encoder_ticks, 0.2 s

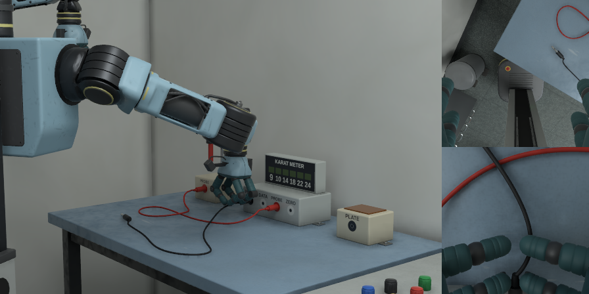R joints 52 49 -56 79 68 -90 -37, 518 -332 24, -4 3 -100, 50 86 0, 6, tips 19 -11 109, 19 11 109, -19 11 109, -19 -12 109. L joints 122 27 -92 98 -60 99 -17, 403 58 349, 0 0 -100, 1 -100 0, 112, tips 19 66 131, 19 -66 131, -19 -66 131, -19 66 131. Torso joints 746. Base. Camera -1164 -966 435, 92 36 -14, 37 -93 0
2634,2611,1415,2948,2823,1027,1623,6,19,-11,109,19,11,109,-19,11,109,-19,-12,109,3440,2360,1002,3164,1370,3169,1856,112,19,66,131,19,-66,131,-19,-66,131,-19,66,131,746,0,0,2048

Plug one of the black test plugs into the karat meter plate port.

2634,2610,1415,2947,2823,1027,1623,0,19,-6,109,19,6,109,-19,9,109,-19,-10,109,3440,2359,1002,3164,1370,3169,1855,112,19,66,131,19,-66,131,-19,-66,131,-19,66,131,746,0,0,2048
